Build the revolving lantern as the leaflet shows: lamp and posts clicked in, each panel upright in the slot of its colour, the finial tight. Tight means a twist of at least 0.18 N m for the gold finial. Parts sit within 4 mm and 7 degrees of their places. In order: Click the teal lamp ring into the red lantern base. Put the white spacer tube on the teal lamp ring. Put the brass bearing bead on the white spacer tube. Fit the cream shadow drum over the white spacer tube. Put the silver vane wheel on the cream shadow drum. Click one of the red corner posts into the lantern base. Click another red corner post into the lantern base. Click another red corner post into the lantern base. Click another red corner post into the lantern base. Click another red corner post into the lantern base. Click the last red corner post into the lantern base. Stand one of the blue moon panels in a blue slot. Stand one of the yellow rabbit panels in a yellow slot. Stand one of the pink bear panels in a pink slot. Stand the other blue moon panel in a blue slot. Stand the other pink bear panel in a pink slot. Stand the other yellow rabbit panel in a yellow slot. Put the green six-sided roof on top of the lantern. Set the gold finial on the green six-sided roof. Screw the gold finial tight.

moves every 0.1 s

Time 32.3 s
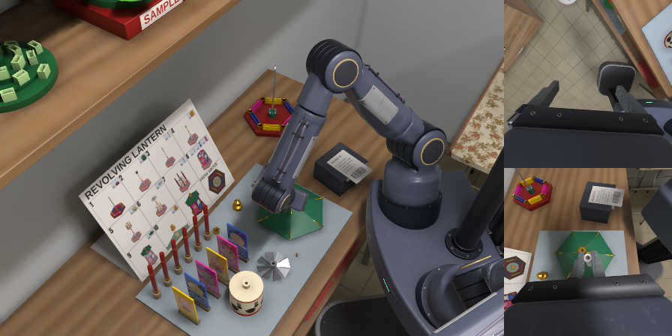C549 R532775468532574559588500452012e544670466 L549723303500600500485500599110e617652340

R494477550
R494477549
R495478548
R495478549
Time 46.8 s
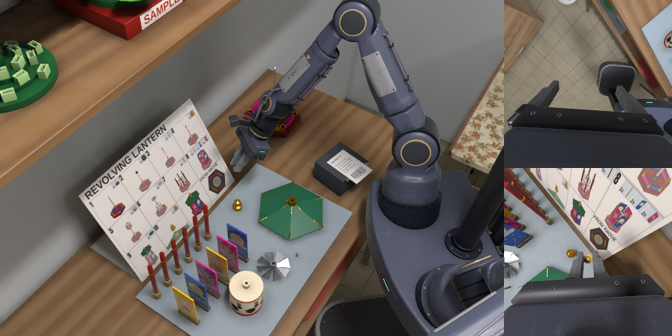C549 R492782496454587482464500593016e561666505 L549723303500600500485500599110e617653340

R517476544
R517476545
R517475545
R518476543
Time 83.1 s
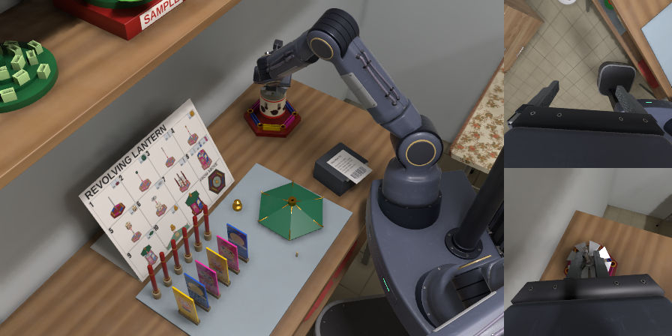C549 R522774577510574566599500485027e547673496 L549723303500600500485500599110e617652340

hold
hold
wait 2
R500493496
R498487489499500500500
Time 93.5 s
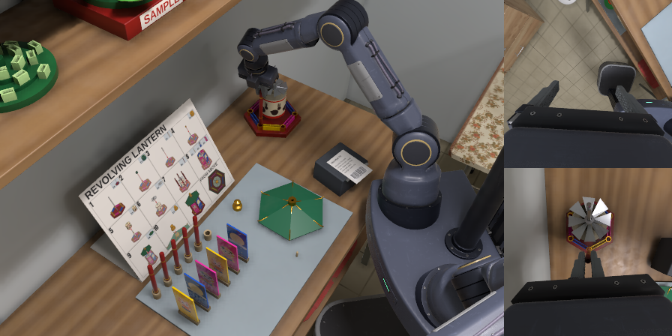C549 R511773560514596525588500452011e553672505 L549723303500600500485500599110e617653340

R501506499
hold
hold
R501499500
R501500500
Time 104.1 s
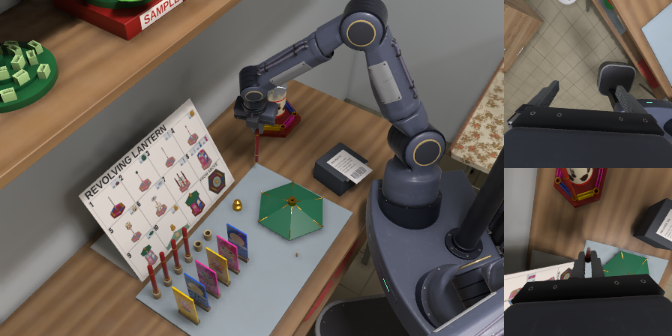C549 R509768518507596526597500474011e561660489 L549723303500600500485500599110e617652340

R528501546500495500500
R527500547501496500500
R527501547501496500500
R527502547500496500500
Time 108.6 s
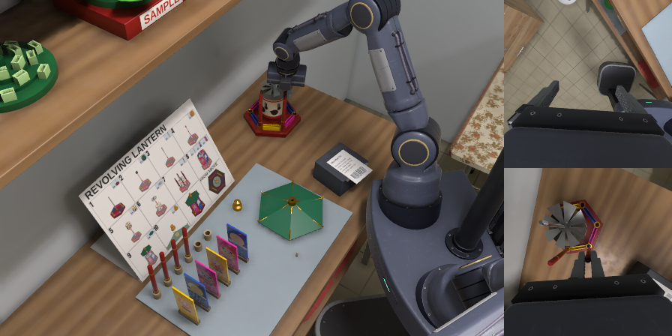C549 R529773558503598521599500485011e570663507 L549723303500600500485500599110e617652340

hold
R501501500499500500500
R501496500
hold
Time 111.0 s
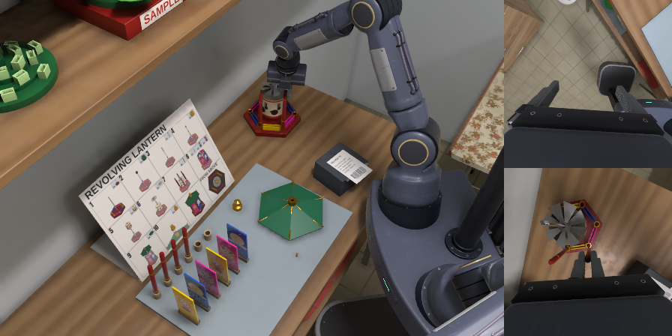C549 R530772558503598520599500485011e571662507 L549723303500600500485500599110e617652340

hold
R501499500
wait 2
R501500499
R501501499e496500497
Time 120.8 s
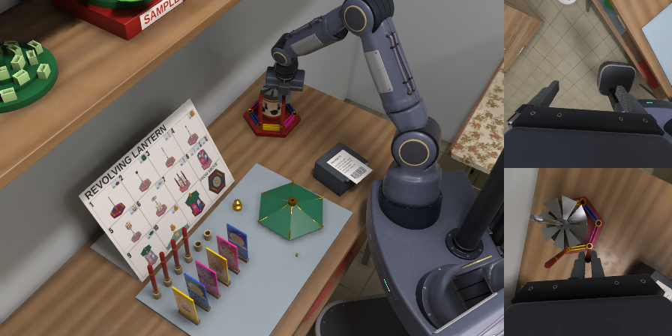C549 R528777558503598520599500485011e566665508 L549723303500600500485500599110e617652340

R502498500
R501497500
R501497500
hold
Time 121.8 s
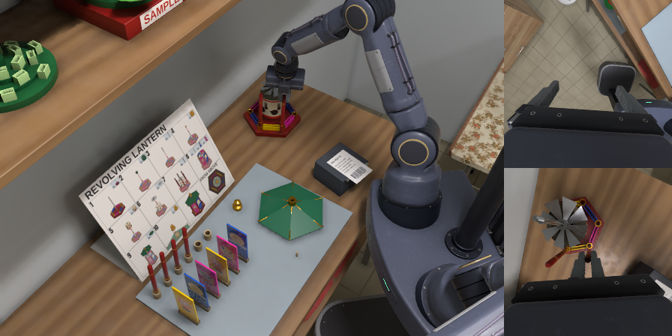C549 R529776558503598520599500485011e567664507 L549723303500600500485500599110e617652340

R501495500
R501496500
hold
hold
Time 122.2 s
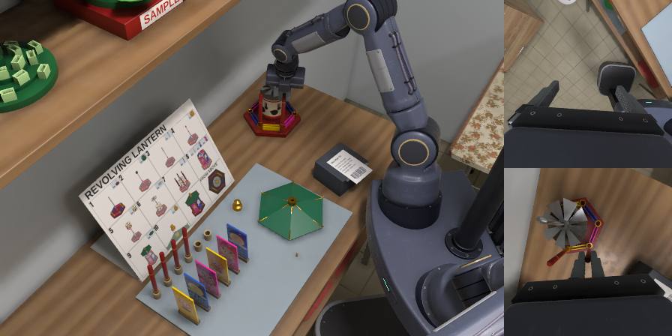C549 R529775558503598520599500485011e568663507 L549723303500600500485500599110e617652340

hold
R501503500
R501506499
R501508499
R501507500
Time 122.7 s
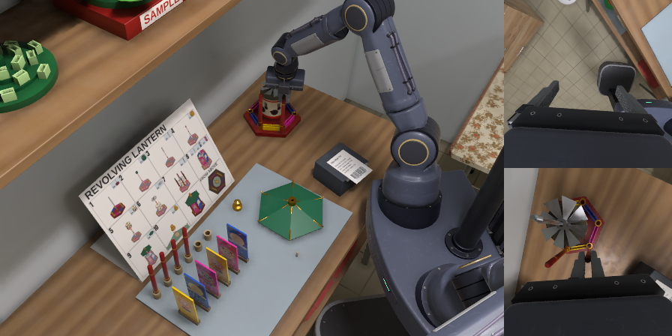C549 R529777558503598520599500485011e567664508 L549723303500600500485500599110e617652340

R501507500
R501510500
R501511500
hold
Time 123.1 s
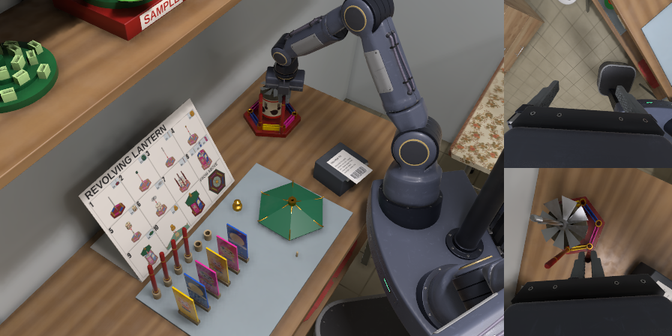C549 R528777558503598520599500485011e566665508 L549723303500600500485500599110e617652340

hold
R502507499
R502503499
R501500499
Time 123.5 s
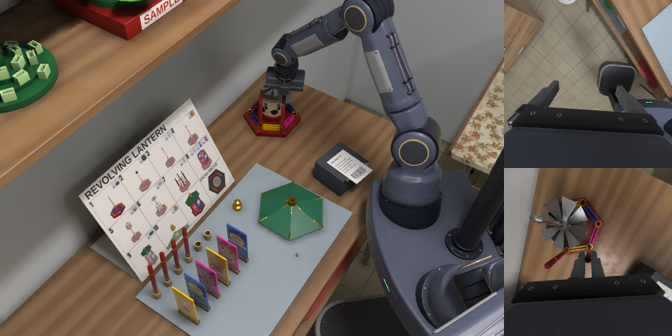C549 R529777558503598521599500485011e567665508 L549723303500600500485500599110e617652340

R501497499
hold
R502497500
hold
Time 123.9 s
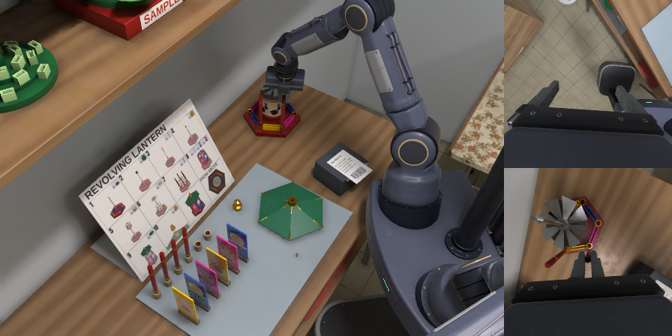C549 R529777558503598520599500485011e567664508 L549723303500600500485500599110e617652340

hold
hold
R501498500
hold
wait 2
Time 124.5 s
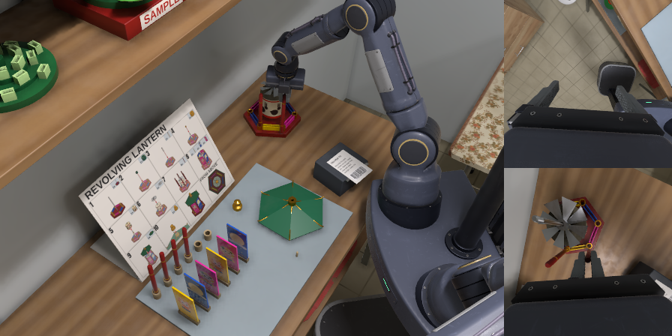C549 R529776558503598520599500485011e568664508 L549723303500600500485500599110e617652340

R500497500
R501495500
R501496499
hold
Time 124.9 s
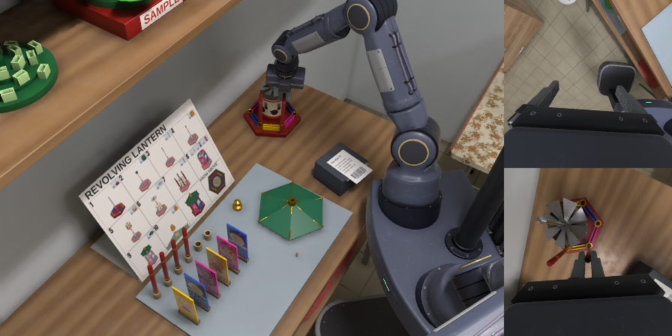C549 R529775558503598520599500485011e568663507 L549723303500600500485500599110e617652340

hold
hold
R501503500
R501507500
R501509500
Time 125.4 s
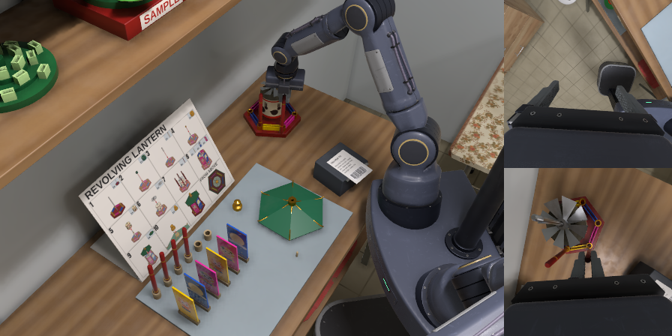C549 R529777558503598520599500485011e567664508 L549723303500600500485500599110e617652340

R501508500
R501509500
R501512500
R501513499
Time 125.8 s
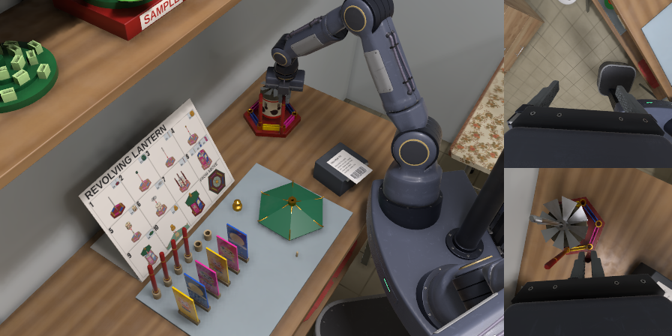C549 R529778558503598521599500485011e566665508 L549723303500600500485500599110e617652340

hold
hold
hold
R502507498
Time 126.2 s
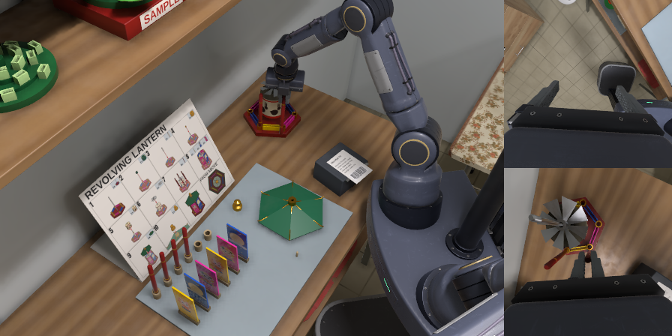C549 R529778558503598521599500485011e566665508 L549723303500600500485500599110e617652340

R501503498
R501500499
R501497498
R501496498
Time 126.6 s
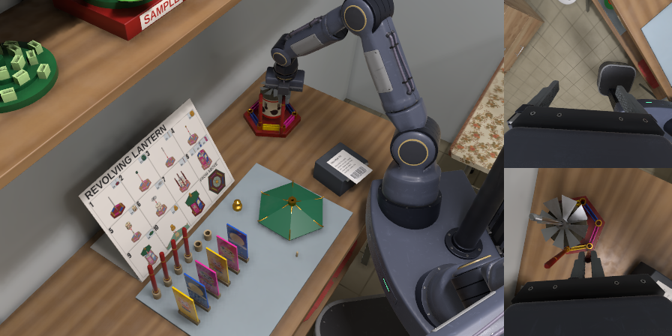C549 R528777558503598520599500485011e567665508 L549723303500600500485500599110e617653340

hold
hold
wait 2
R501498500
hold
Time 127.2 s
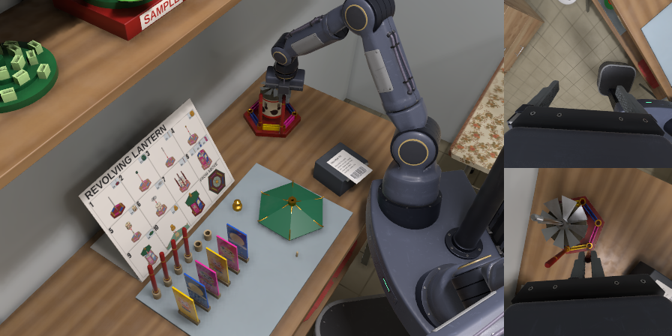C549 R529777558503598520599500485011e567664508 L549723303500600500485500599110e617652340

hold
hold
R501497500
R501495500
hold
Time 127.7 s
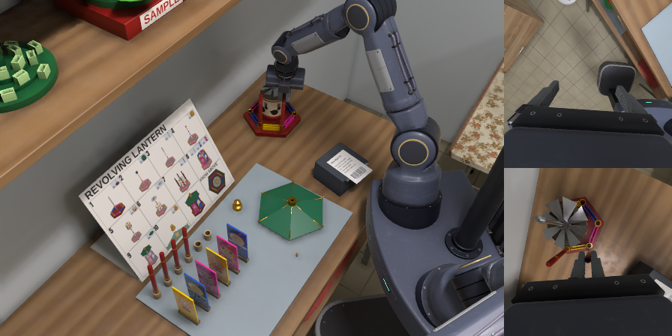C549 R529775558503598520599500485011e568664507 L549723303500600500485500599110e617652340

hold
hold
R501504500
R501507500
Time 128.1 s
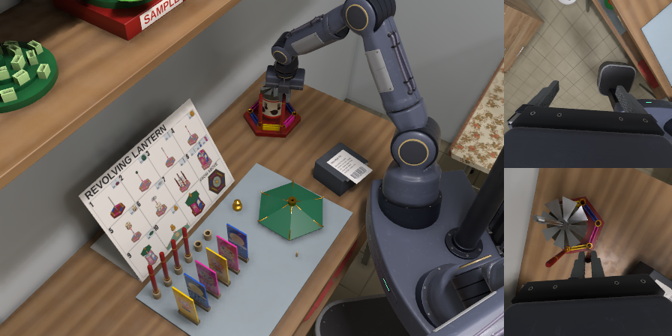C549 R529777558503598520599500485011e568664508 L549723303500600500485500599110e617652340

R501509500
R501509500
R502510499
R502514499
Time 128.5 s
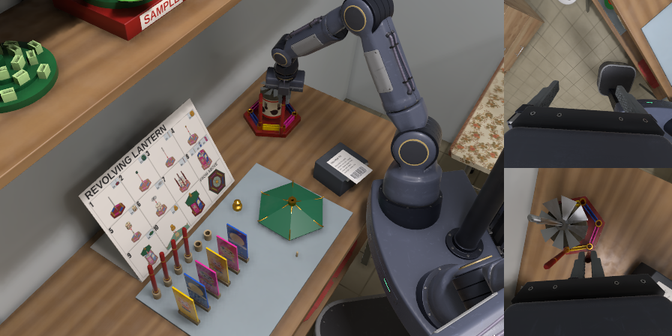C549 R529778558503598521599500485011e566665508 L549723303500600500485500599110e617652340

hold
R501514498
hold
hold
R501508497
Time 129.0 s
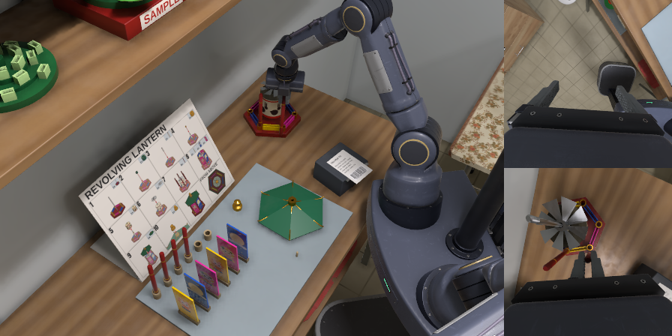C549 R529779558503598521599500485011e566665508 L549723303500600500485500599110e617652340

R501504497
R501500498
R501497498
hold
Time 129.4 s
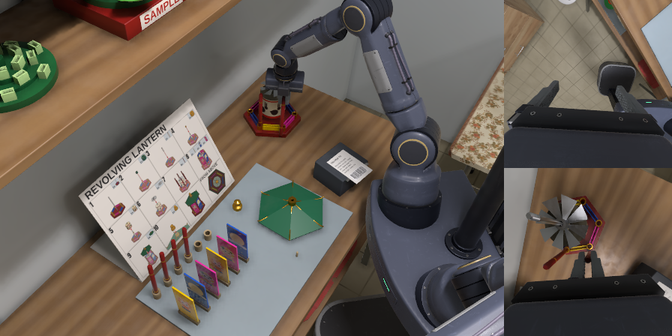C549 R528778558503598520599500485011e566665508 L549723303500600500485500599110e617653340

hold
R502499500
hold
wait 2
R501498500
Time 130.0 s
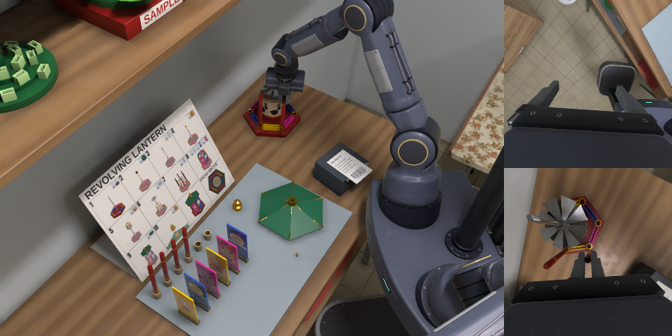C549 R529778558503598520599500485011e567665508 L549723303500600500485500599110e617652340

hold
hold
hold
R501497499
R501495499
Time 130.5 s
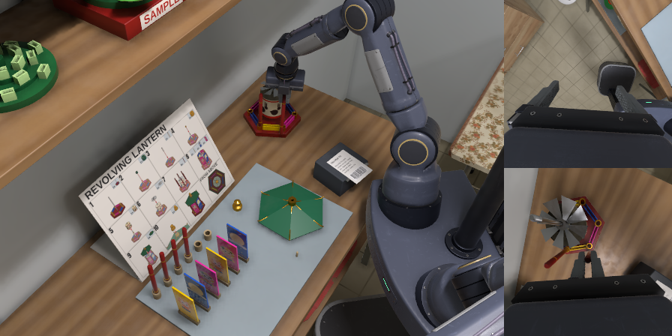C549 R529777558503598520599500485011e567664508 L549723303500600500485500599110e617652340

R501496500
hold
hold
hold
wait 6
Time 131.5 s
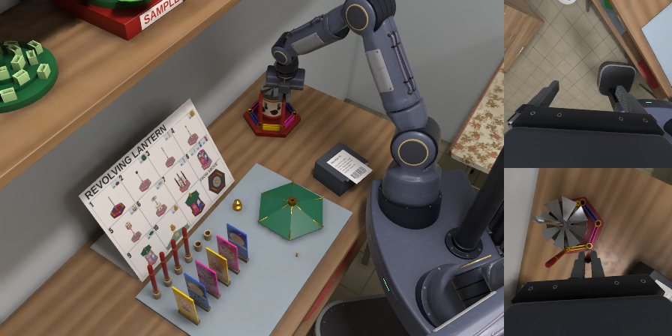C549 R529776558503598520599500485011e568664508 L549723303500600500485500599110e617652340

R500495496505500500500
R499490492509500499500e498492481
R499487490511500498500
R500488492510500498500
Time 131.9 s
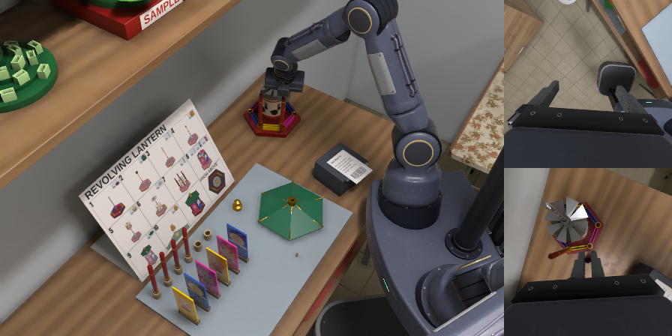C549 R528772555505595532599500485011e567661502 L549723303500600500485500599110e617653340

R503492499507500499500
R504496508504500499500
R504499512
R504501511
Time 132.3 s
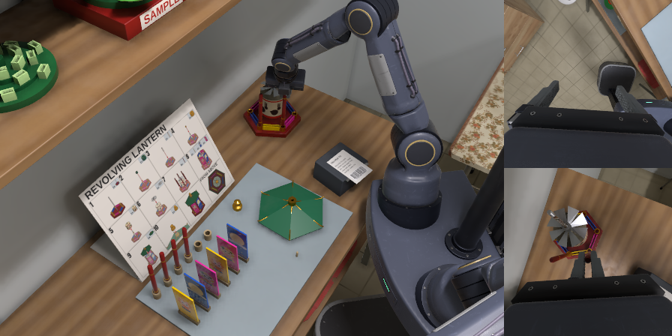C549 R529771558506593537599500485011e567661500 L549723303500600500485500599110e617653340

R503502507
R501503502
R501505500
R501506500
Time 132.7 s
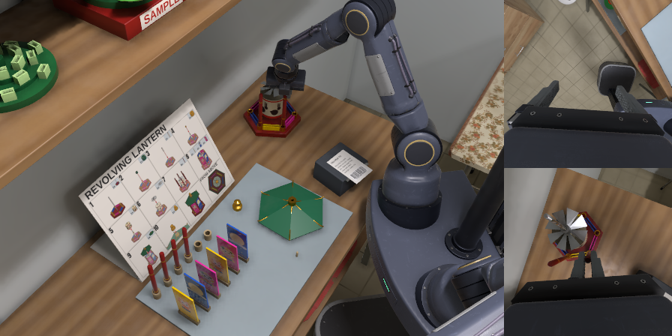C549 R529773559506593537599500485011e566662500 L549723303500600500485500599110e617653340

R501506500
R501505500
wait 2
R501500500
hold
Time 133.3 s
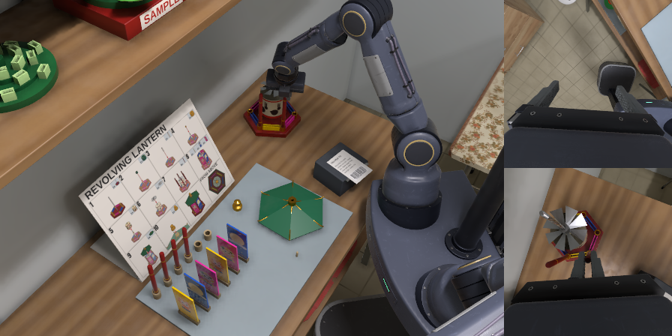C549 R529775559506593537599500485011e565662501 L549723303500600500485500599110e617653340

R501501500
R501503500
R501505500
R501507500
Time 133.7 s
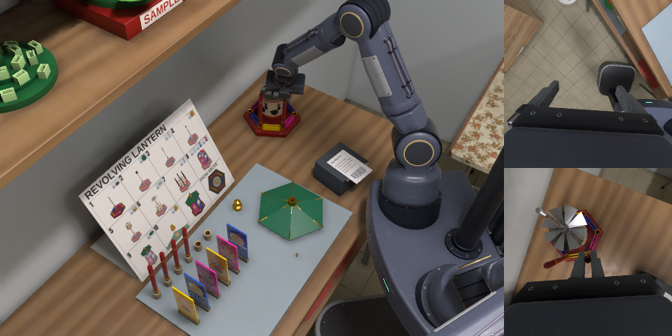C549 R529777559506593537599500485011e563663501 L549723303500600500485500599110e617653340

R501507500
R501507500
R501507500
hold
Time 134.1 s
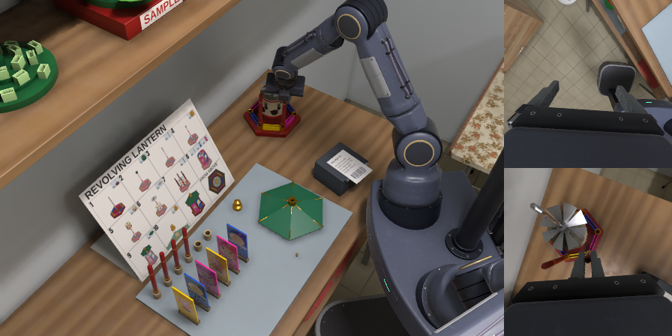C549 R529778558506593537599500485011e562664501 L549723303500600500485500599110e617653340

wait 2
R501502501
R502498501
R502497501
hold
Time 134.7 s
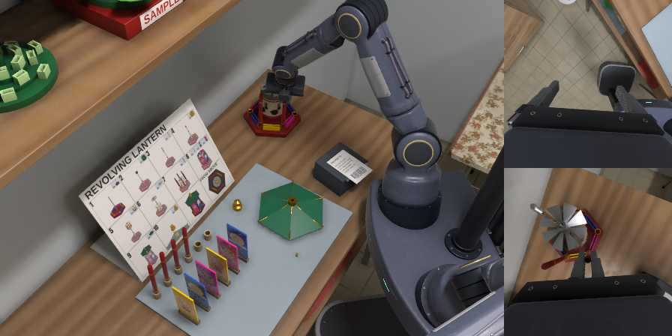C549 R529778559506593537599500485011e562664501 L549723303500600500485500599110e617653340

R501497500
hold
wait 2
R500499500500500500511
hold
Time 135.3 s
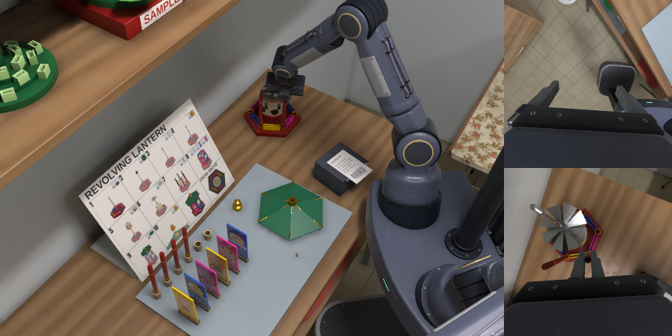C549 R529778559506593537599499485011e562664501 L549723303500600500485500599110e617653340

hold
R501499500
hold
hold
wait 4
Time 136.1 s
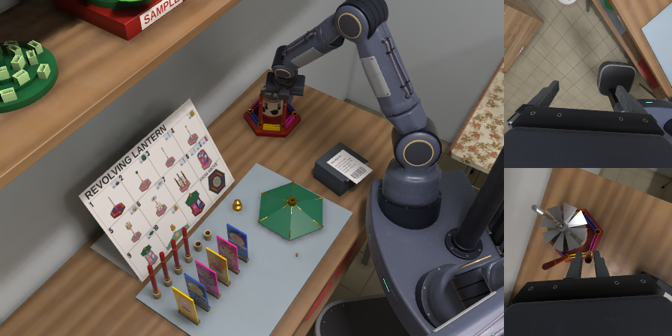C549 R529778559506593537599500485022e562664501 L549723303500600500485500599110e617653340

R501486500
R499473496500500500507
R491476480500500501500
R482488463
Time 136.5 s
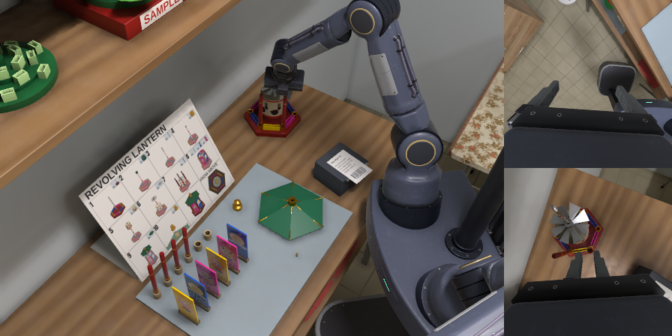C549 R527770553505593537599500485028e568660499 L549723303500600500485500599110e617653340

R476494454499500500500
R476495455
R477495455499500500500
R476496454498500500500
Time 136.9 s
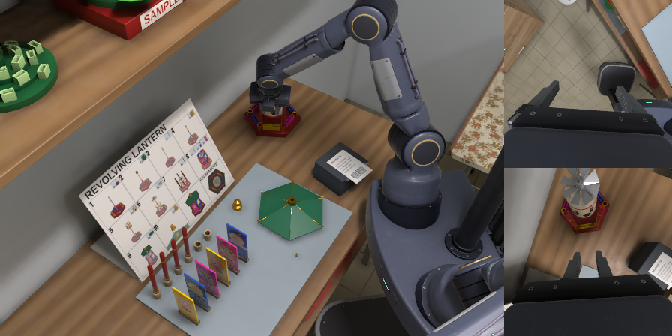C549 R516768533505593536599500485029e566659492 L549723303500600500485500599110e617653340

R475496454
R475496454
R475496454499500501500e486503480
R475497454498500501500e486504479
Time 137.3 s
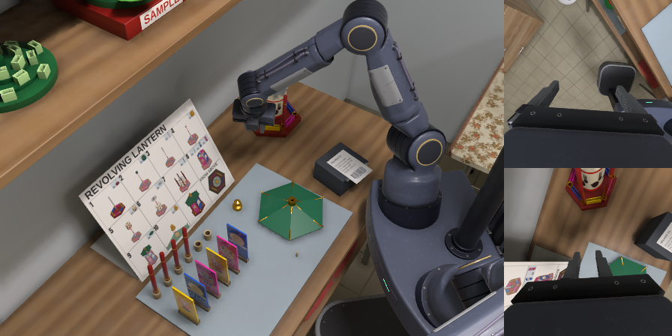C549 R504766513505594534599500485029e561659485 L549723303500600500485500599110e617653340

R476496455
R476496454498500500500
R475496455
R475496456
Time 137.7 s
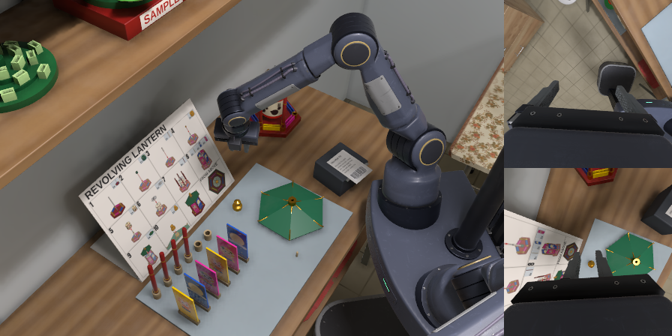C549 R493765492505594533599500485029e554662476 L549723303500600500485500599110e617653340

R476496455499500500500
R476496455498500501500
R475496455
R476497456498500500500
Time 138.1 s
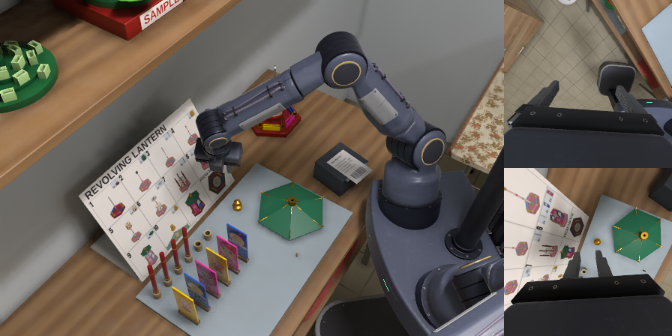C549 R482763472505595531599500485029e548667467 L549723303500600500485500599110e617653340

R475498455
R475500455
R475503455499500501500
R475506456498500501500
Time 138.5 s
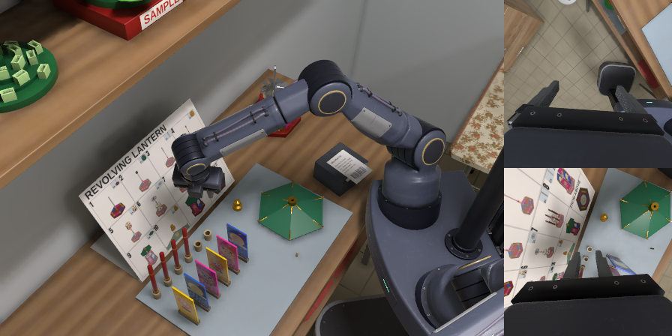C549 R471764452505595529599500485029e539677456 L549723303500600500485500599110e617653340

R476510459
R477514462
R482513472499500501500
R489510483
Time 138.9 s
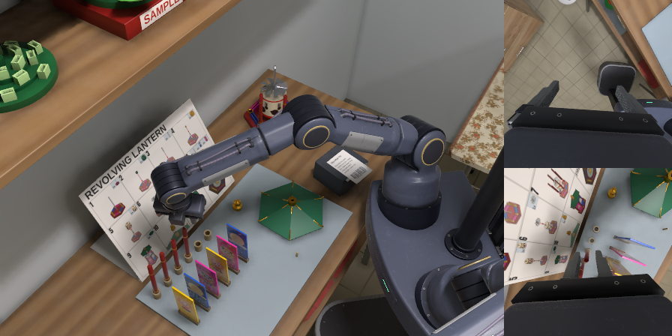C549 R462769437505596528599500485029e532692447 L549723303500600500485500599110e617653340

R495506492
R499502498499499500500
hold
hold
hold
